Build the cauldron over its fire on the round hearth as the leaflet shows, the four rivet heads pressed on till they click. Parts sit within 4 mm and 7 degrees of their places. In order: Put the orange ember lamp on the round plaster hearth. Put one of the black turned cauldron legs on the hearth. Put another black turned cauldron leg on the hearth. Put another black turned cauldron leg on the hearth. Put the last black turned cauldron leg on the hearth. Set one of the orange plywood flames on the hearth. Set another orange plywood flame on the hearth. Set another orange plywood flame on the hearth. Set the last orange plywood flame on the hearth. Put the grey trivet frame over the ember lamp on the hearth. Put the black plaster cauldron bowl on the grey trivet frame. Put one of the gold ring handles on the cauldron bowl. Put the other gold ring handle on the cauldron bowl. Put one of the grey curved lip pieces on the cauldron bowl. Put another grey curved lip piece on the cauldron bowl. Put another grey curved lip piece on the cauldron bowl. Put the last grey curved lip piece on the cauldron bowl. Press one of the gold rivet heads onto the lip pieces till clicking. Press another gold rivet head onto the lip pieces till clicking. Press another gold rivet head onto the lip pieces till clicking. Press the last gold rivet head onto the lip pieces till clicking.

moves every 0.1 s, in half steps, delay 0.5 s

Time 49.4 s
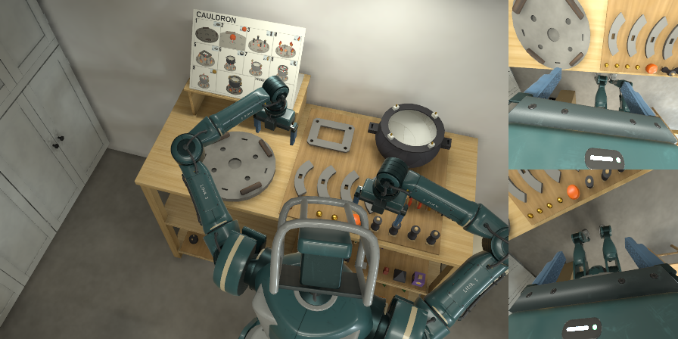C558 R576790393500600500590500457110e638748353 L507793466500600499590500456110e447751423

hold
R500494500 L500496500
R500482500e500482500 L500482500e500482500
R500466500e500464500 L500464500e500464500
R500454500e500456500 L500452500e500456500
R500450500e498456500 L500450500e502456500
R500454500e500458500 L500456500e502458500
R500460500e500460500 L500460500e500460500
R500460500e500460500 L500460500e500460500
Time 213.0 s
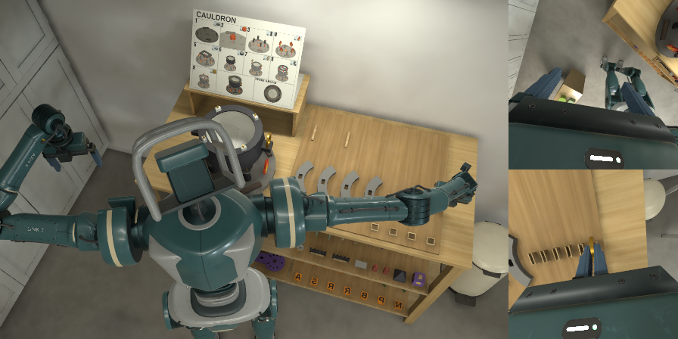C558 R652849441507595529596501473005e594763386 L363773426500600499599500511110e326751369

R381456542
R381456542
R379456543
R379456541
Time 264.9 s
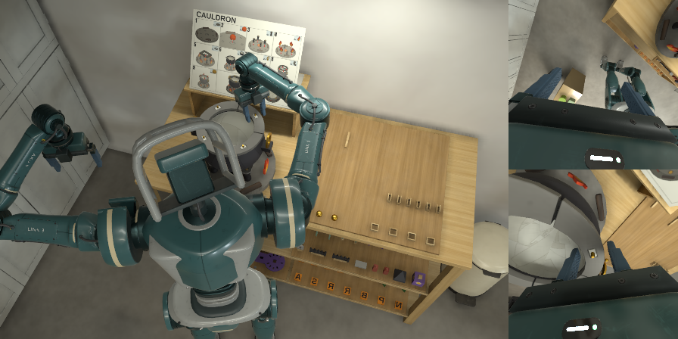C558 R489810501510598481587501550050e535755457 L363773426500600499599500511110e326752370

R536472433506502503500e582482469
R543484418506500503500
R545500412506500505500
R543514414506502505500
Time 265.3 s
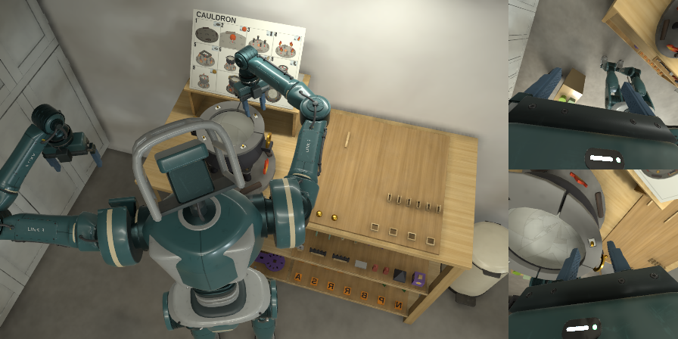C558 R489801501509598481587501550049e535751456 L363773426500600499599500511110e326752370

R541534418506502505500
R540552424506500505500
R535568435506500503500e560526449
R529576441504502504500e550526452
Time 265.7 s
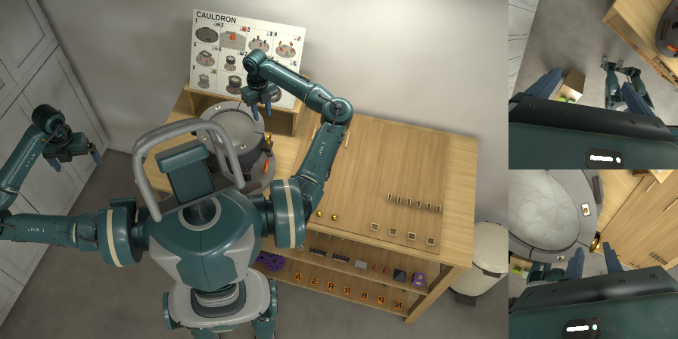C558 R497795487507599485587501549035e552748449 L363773426500600499599500511110e326752370

R526582448504500504500e540532456
R524588454504500502500e535534461
R520590458504500502500e527528468
R521592460502500502500
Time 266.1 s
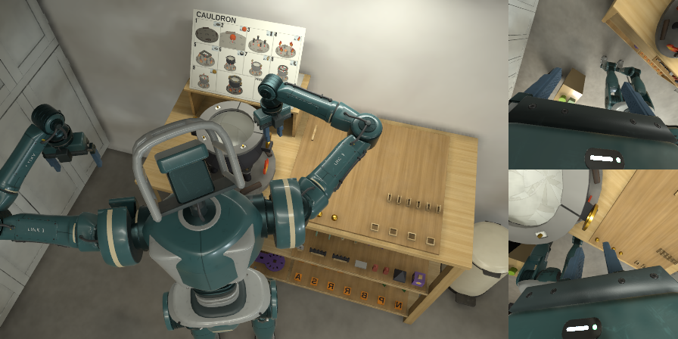C558 R506802469503600492587501549035e570753437 L363773426501600499599500511110e326752370

R519592460502500502500
R519592460502500502500
R519590464502500502500
R517588468
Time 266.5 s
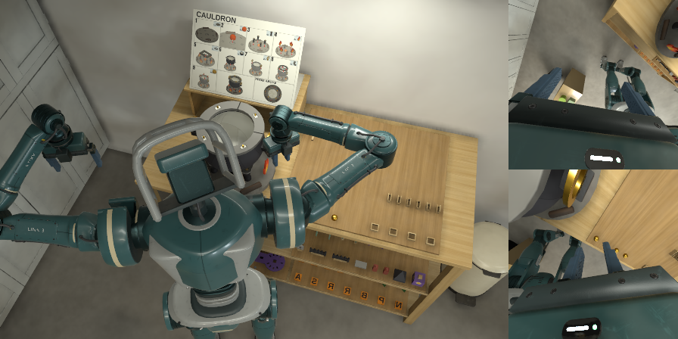C558 R512820457501600496587501549035e579759428 L363773426500600499599500511110e326752370

R512576479502500500500
R507562485
R501542494
R500526498
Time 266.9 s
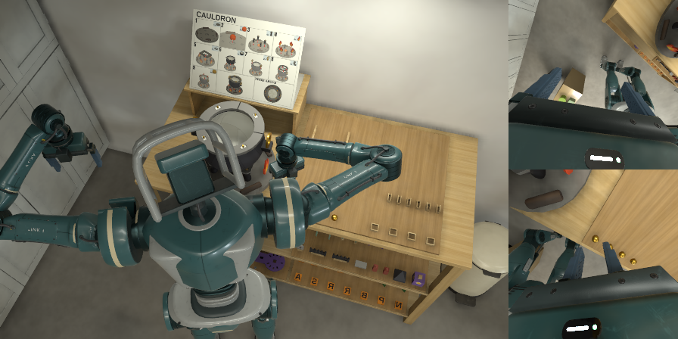C558 R516840448499600498588502548035e583766421 L363773426500600499599500511110e326752370

R500512500
hold
hold
hold
